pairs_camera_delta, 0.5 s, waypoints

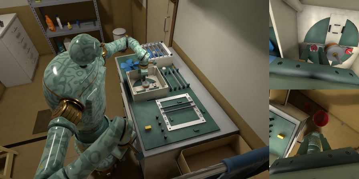R -37 275 654, 4 69 73, -53 63 -57, 38. L 68 -78 1161, 4 68 73, 12 72 -68, 29. Base. Camera 1659, -4 -68 -73

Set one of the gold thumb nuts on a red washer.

R: position x=+0 y=+0 z=+0 | L: position x=+29 y=-60 z=-34 rotation rx=+1.2 ry=-15.8 rz=-18.0 grip=+4 | base forward=+0 left=+0 turn_left=+0.0
